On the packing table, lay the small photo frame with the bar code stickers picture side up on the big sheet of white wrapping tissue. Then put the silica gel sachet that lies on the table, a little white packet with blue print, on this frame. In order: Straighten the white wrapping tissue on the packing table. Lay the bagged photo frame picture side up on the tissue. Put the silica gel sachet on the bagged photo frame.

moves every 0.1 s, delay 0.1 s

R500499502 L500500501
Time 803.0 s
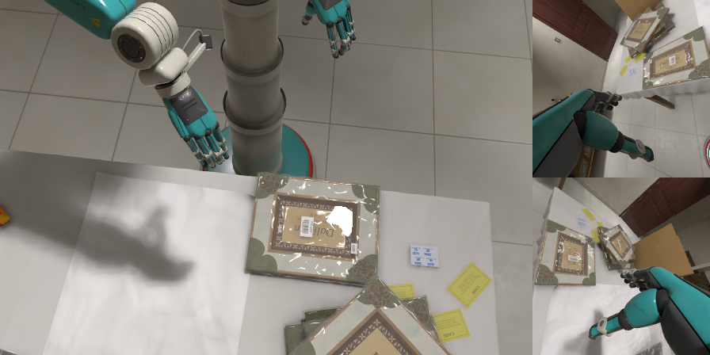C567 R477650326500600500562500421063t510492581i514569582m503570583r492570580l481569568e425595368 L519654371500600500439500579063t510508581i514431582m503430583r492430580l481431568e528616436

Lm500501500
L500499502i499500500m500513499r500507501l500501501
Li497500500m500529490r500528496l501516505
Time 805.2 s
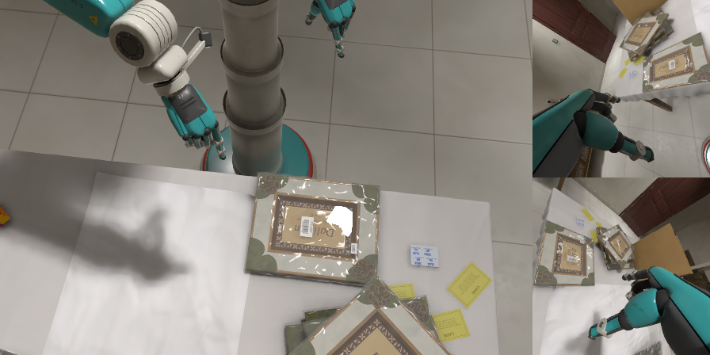C567 R477648326500600500561500421047t510492581i510569582m504529549r493526544l486526540e424594367 L521651369496600498441499581047t510508581i510431582m504471550r493474544l486475540e530616435

R502476495499503500500 L521474475494507511500
R502473494499503500500 L524470472494509512500
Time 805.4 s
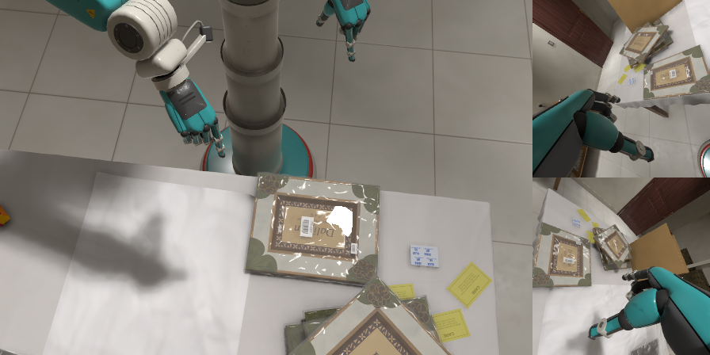C567 R477644325500600500559500419047t510492581i510569582m504529549r493526544l486526540e424593367 L525646364489599495445498583047t510508581i510431582m504471550r493474544l486475540e533616433

R501471494500504500500 L525468470493509513500
R501470495500504500500 L525468469493509514500
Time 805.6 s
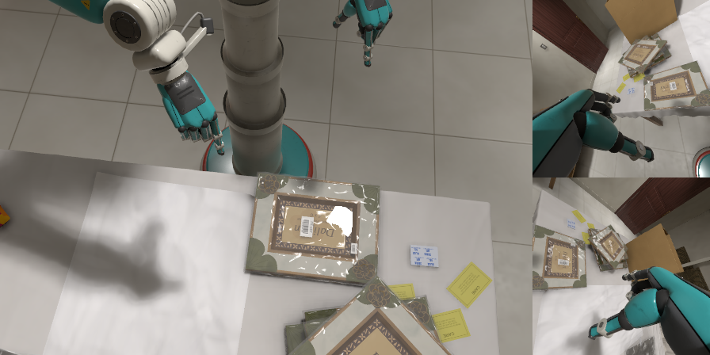C567 R478638323500600499557499418047t510492581i510569582m504529549r493526544l486526540e423591365 L530640357480598492450497587047t510508581i510431582m504471550r493474544l486475540e538614429

R501470495500504500500 L525468470493509514500
R502471494499504499500 L526468470493509513500
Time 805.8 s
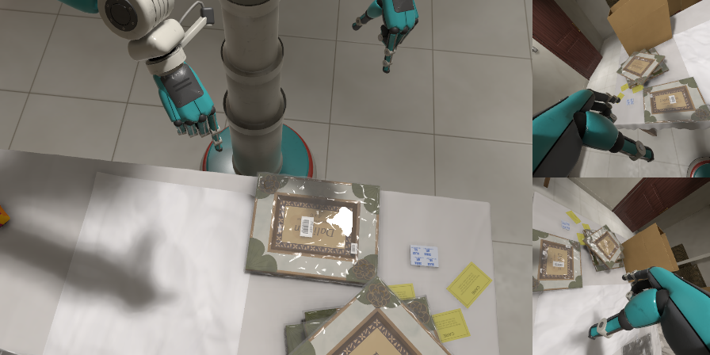C567 R478632321500600500555500416047t510492581i510569582m504529549r493526544l486526540e422588363 L535633350470595489456497590047t510508581i510431582m504471550r493474544l486475540e544612424

R502471494499504499500 L525468470493509513500
R501470495500504500500 L525468470493509514500
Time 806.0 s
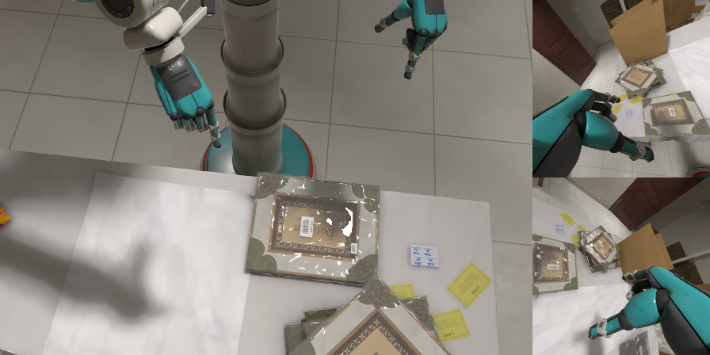C567 R478626320501600499552499415047t510492581i510569582m504529549r493526544l486526540e421586362 L540627343460591487463497593047t510508581i510431582m504471550r493474544l486475540e548609419

R501472495500504500500 L524470471493508513500
R501474495499503500500 L522472474494508512500
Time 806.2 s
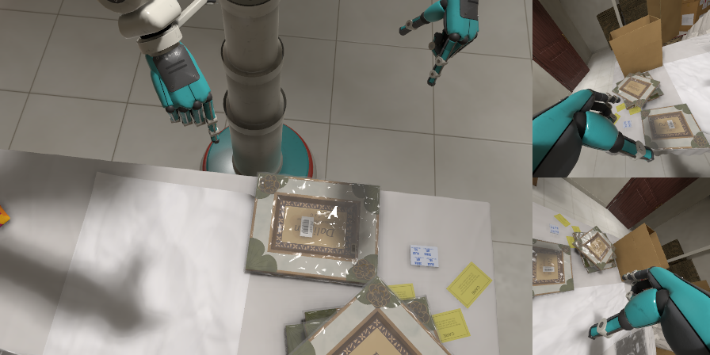C567 R479620318500600499550499413047t510492581i510569582m504529549r493526544l486526540e421583360 L545620337451586485469498595047t510508581i510431582m504471550r493474544l486475540e552604413

R501478497499502500500 L517476479495507510500
R500483498500502500500 L513481484496505508500
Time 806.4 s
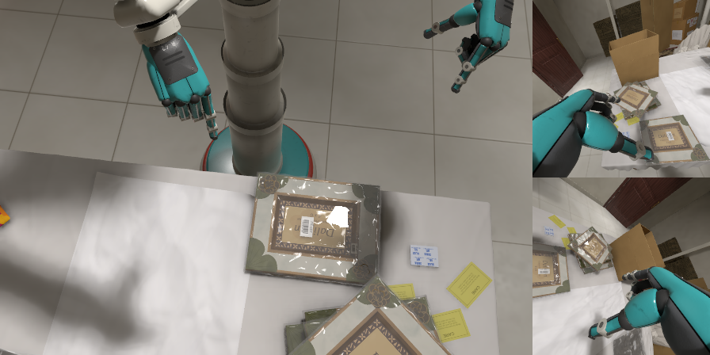C567 R479615317501600498548498412047t510492581i510569582m504529549r493526544l486526540e422581358 L549615331443581485474500597047t510508581i510431582m504471550r493474544l486475540e554599407

R500489500 L508488491497503505500
hold
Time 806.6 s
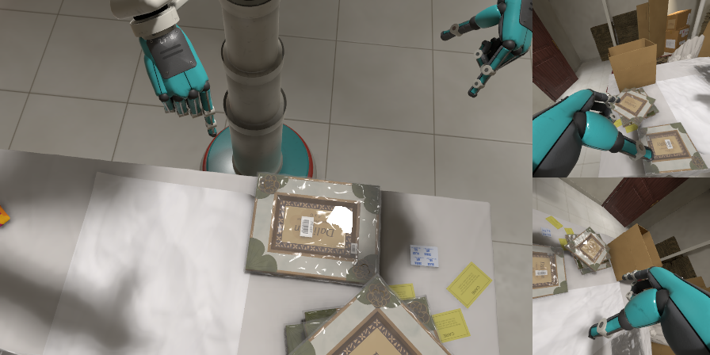C567 R479612316501600499547499412047t510492581i510569582m504529549r493526544l486526540e422580357 L551611327438577485477501597047t510508581i510431582m504471550r493474544l486475540e555594402

L501499502
hold
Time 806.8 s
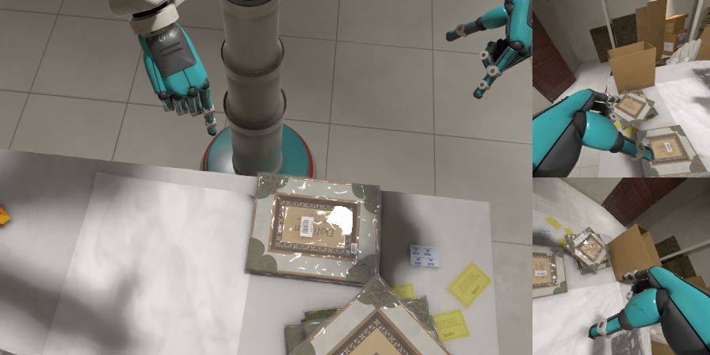C567 R479611316501600499547499412047t510492581i510569582m504529549r493526544l486526540e422580357 L552610327437577485478502598047t510508581i510431582m504471550r493474544l486475540e555593401

R499499502
hold
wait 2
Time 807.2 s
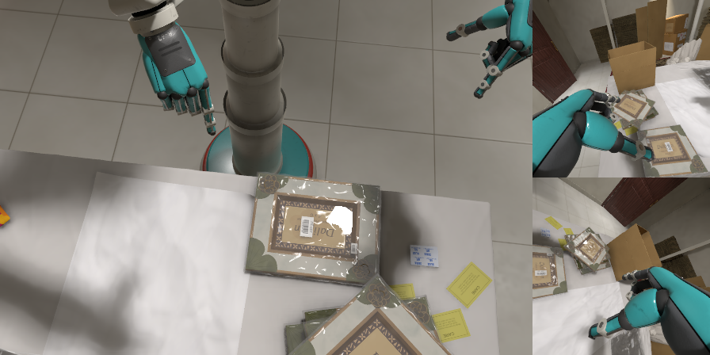C567 R479611316501600499547499412047t510492581i510569582m504529549r493526544l486526540e422580357 L552611327438577485478502598047t510508581i510431582m504471550r493474544l486475540e555593401

hold
R500499503 L499499504
R499498504 L499498505
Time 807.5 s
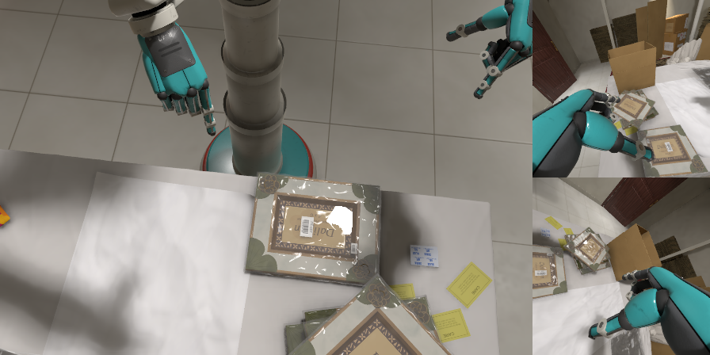C567 R479611316501600499547499412047t510492581i510569582m504529549r493526544l486526540e422580357 L552611327438577485478501598047t510508581i510431582m504471550r493474544l486475540e555593401

hold
hold
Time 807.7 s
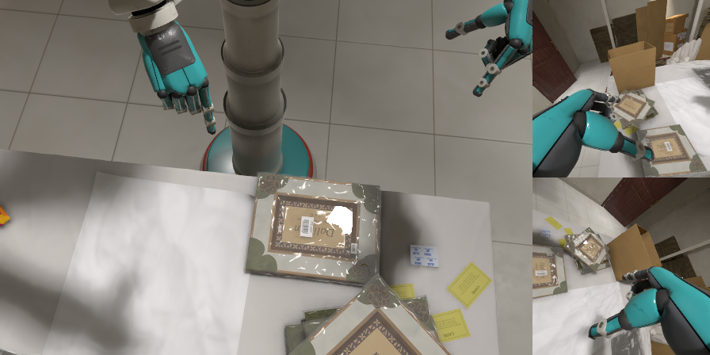C567 R479611316501600499547499412047t510492581i510569582m504529549r493526544l486526540e422580357 L552610328438577485478501598047t510508581i510431582m504471550r493474544l486475540e555593401

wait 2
R500501502 L500501502
R500504502e501504498 L500504502e500502498
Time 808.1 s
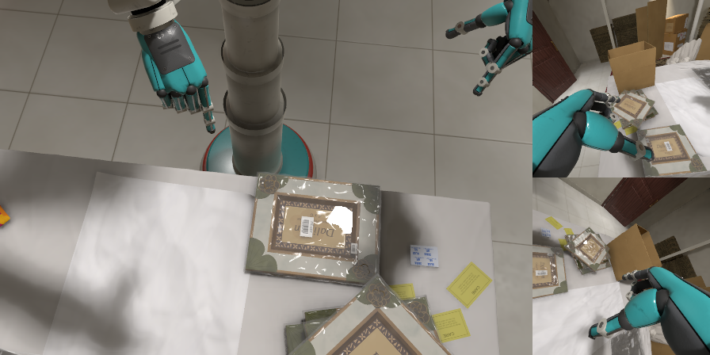C567 R479611316501600499547499412047t510492581i510569582m504529549r493526544l486526540e422580357 L552610328438577485478501598047t510508581i510431582m504471550r493474544l486475540e555593401

R500507502e501510499 L500507502e500507498
R500510502e502516499 L500510502e500511498
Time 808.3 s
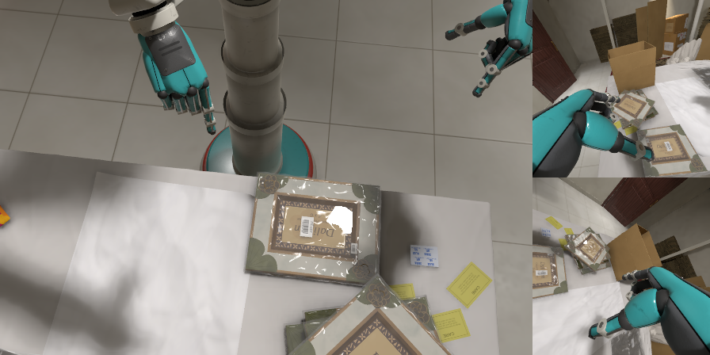C567 R479612316501600499547499412047t510492581i510569582m504529549r493526544l486526540e422581357 L552611327438577485478502598047t510508581i510431582m504471550r493474544l486475540e555594401

R500514502e502519500 L500514502e499514498
R499517502e502522500 L500518502e499518498
